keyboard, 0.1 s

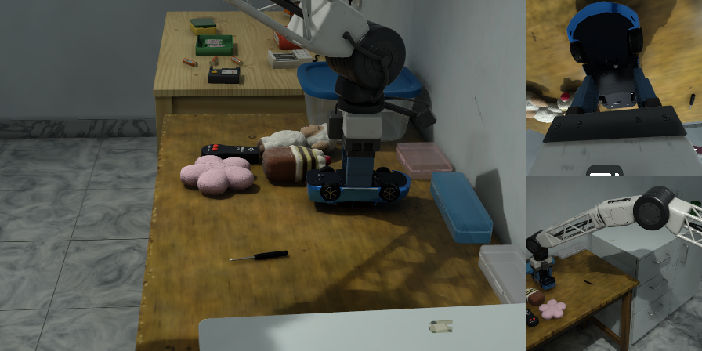R 152 477 1154, 0 100 0, 1 0 -100, 56. Camera 532, 1 39 92, 100 -1 0

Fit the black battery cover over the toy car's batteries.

> z15
